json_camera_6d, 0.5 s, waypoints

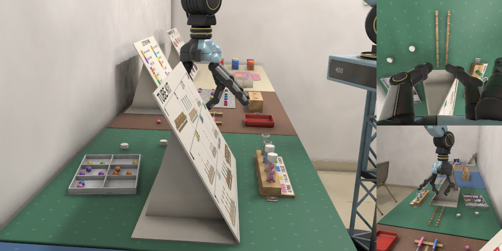R 34 -67 1208, 0 96 27, 99 4 -15, 28, tips 0 -27 176, 30 124 157, 0 24 178, -30 124 157. Base. Camera 402, 1 -96 -27
{"arm": {"position": [0.034, -0.067, 1.208], "rotation": [0.152, -0.270, 0.951, 0.988, 0.043, -0.146], "gripper": 0.028, "thumb": [0.000, -0.027, 0.176], "index": [0.030, 0.124, 0.157], "middle": [0.000, 0.024, 0.178], "ring": [-0.030, 0.124, 0.157]}, "base": [0.000, 0.000, 0.000]}

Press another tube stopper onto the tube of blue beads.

{"arm": {"position": [-0.069, 0.002, 1.258], "rotation": [0.190, -0.272, 0.943, 0.982, 0.063, -0.180], "gripper": 0.028, "thumb": [0.000, -0.028, 0.175], "index": [0.030, 0.124, 0.158], "middle": [0.000, 0.024, 0.178], "ring": [-0.030, 0.125, 0.157]}, "base": [0.000, 0.000, 0.000]}
